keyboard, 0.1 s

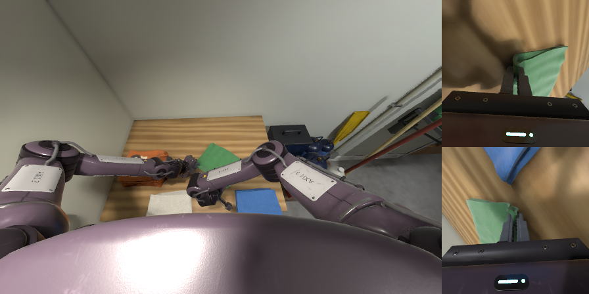R 21 770 237, 35 81 47, -49 59 -64, 5. L -136 771 356, 35 81 47, 49 -58 65, 6. Base. Head 0 58. Camera 1235, 0 85 53, 100 0 0

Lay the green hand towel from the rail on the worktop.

R> r2 s1 z14 L> r2 s1 z14
